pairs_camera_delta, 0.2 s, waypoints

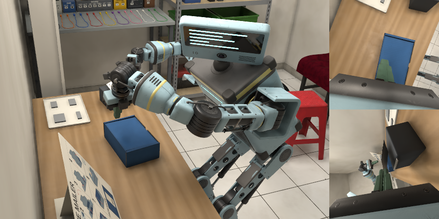R -186 -167 1850, -19 58 -79, -1 81 59, 0. L -180 19 1426, -19 66 72, 88 -22 43, 0. Base. Camera 917, 3 -86 -51

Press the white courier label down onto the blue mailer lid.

R: position x=+1 y=-32 z=-39 rotation rx=-1.3 ry=+0.1 rz=+0.7 grip=+1 | L: position x=+0 y=-1 z=+0 rotation rx=+0.0 ry=+0.0 rz=+0.1 grip=+1
